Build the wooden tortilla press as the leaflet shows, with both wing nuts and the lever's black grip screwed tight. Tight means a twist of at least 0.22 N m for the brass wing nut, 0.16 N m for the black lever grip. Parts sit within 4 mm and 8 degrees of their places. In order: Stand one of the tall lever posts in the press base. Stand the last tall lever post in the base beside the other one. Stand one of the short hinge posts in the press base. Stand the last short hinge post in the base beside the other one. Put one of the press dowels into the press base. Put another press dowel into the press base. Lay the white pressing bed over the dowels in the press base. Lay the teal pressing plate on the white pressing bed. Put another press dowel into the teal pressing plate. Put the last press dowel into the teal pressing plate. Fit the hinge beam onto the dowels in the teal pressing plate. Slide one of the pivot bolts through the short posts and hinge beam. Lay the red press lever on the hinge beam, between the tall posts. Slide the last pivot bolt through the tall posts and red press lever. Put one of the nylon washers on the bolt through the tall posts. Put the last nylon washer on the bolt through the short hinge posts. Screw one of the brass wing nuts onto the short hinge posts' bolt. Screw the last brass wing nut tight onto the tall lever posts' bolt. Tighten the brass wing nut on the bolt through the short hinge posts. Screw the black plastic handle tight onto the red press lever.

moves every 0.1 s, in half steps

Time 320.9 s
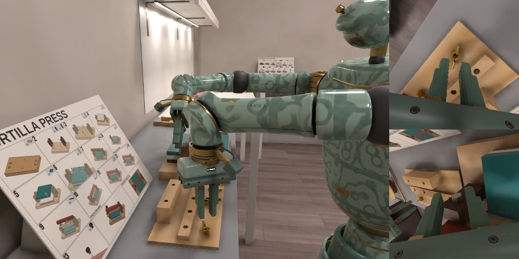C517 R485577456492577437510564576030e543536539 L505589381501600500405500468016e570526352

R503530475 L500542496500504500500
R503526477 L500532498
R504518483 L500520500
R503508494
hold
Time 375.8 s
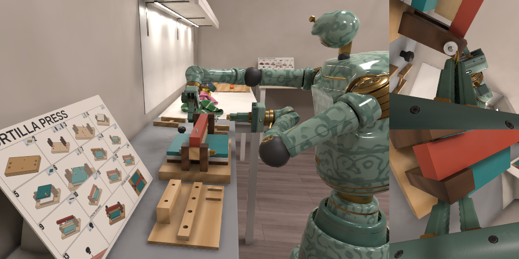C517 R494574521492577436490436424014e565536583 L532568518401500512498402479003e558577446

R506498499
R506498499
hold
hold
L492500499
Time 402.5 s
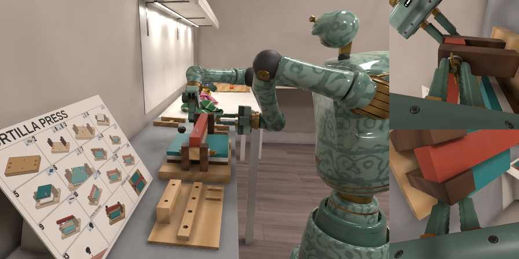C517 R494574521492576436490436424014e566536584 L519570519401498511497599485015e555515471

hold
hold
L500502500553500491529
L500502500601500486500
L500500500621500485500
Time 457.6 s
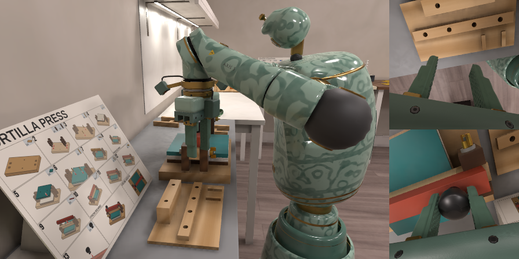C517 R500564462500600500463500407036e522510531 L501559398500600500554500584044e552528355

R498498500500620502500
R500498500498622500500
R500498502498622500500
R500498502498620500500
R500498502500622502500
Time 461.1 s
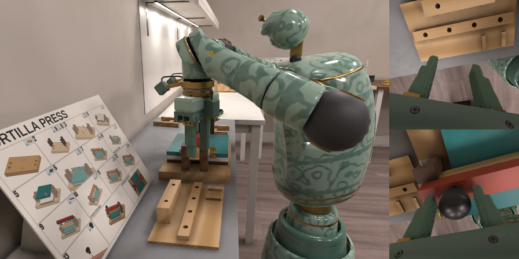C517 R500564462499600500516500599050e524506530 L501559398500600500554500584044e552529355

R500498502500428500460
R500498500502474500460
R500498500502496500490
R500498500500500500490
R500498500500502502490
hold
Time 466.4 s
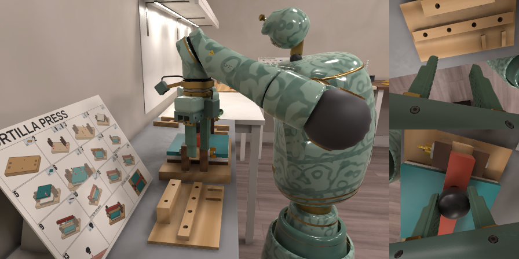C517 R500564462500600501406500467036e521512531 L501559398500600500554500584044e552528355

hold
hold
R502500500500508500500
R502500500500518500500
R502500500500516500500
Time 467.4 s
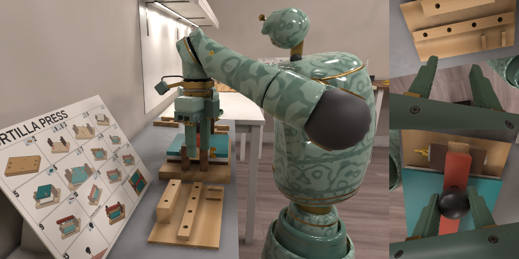C517 R500564462500600501402500478036e521512531 L501559398500600500554500584044e552528355

hold
hold
R500500500500514500500
R500500500500524500500
R500500500500520500500
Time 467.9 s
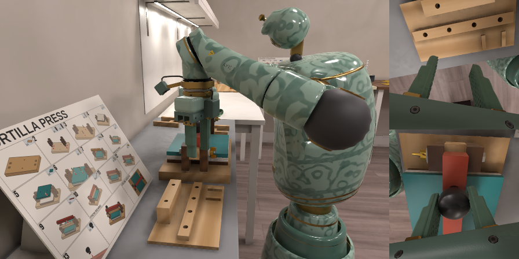C517 R500564462500600501401500488036e521512531 L501559398500600500554500584044e552528355

hold
hold
R500500500500508500500
R500500500500512500500
hold
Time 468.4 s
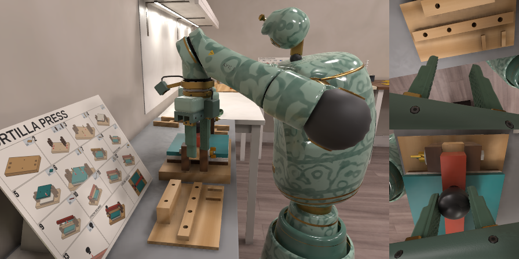C517 R500564462500600501400500493036e521512531 L501559398500600500554500584044e552528355

R500500500500506500500
hold
hold
R500498500500512500500
R500498500500520500500
R500500500498516500500
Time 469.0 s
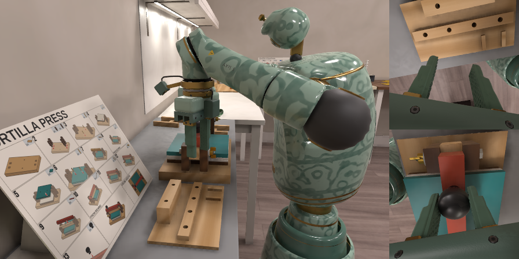C517 R500564462500600501400500499036e521512531 L501559398500600500554500584044e552528355

hold
hold
R500500500500512500500
R500500500500520500500
R500500500500516500500
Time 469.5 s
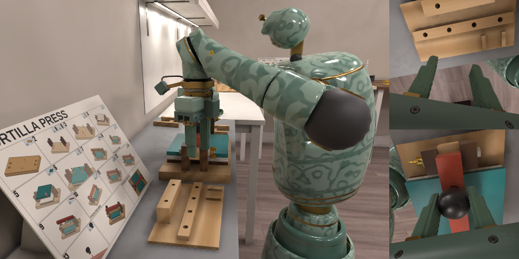C517 R500564462500600500400500507036e521513531 L501559398500600500554500584044e552528355

hold
hold
R500498500500514502500
R500498500500520502500
R500498500500516500500
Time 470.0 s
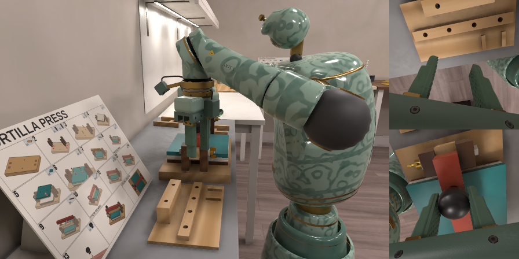C517 R500564462499600500401499514036e521513531 L501559398500600500554500584044e552528355

hold
R500500500500506500500
hold
hold
hold
hold
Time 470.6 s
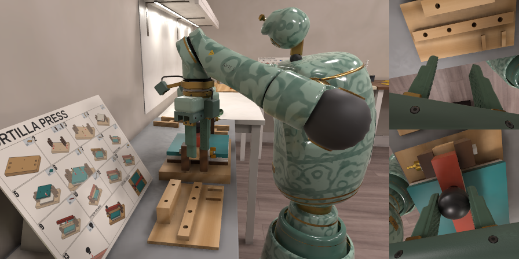C517 R500564462500600501401500517036e521513531 L501559398500600500554500584044e552528355

R500500500500512500500
R500500500500520500500
R500498500500516500500
hold
hold
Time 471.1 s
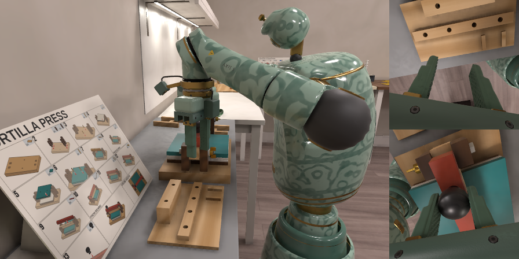C517 R500564462500600501403500524036e521513531 L501559398500600500554500584044e552528355

R500498500500504500519
hold
hold
R502500500
hold
R502498500
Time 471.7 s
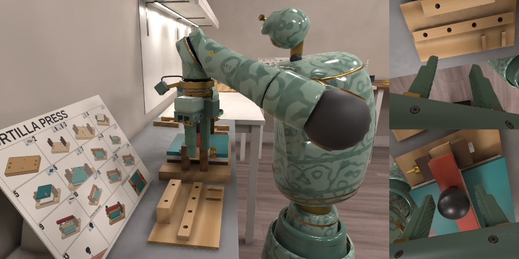C517 R500564462500600501403500526055e521513531 L501559398500600500554500584044e552528355

R502490500
R502474500
R502454502
R502434502
R502422500
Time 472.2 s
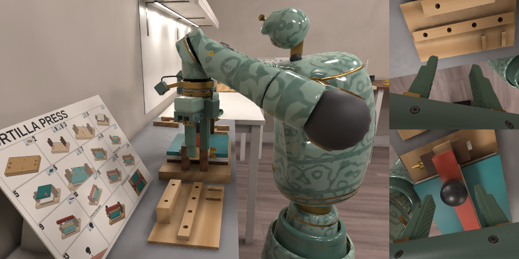C517 R500555462500600501403500526055e523508530 L501559398500600500554500584044e552528355

R502418500
R502430500
R500450500
R500470502
R500486502
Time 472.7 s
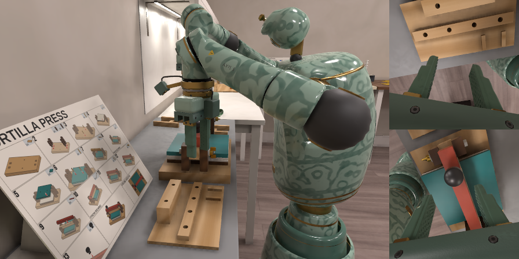C517 R500539462500600501403500526055e529499527 L501559398500600500554500584044e552528355

hold
hold
R502500500
hold
hold
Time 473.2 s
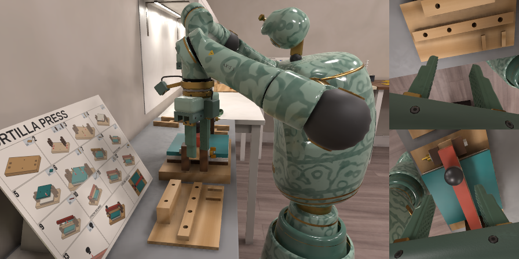C517 R500539462500600501403500526055e529499527 L501559398500600500554500584044e552528355

hold
hold
hold
hold
hold
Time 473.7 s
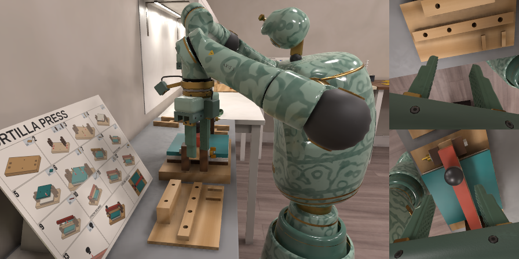C517 R500539462500600501403500526055e529499527 L501559398500600500554500584044e552528355

done
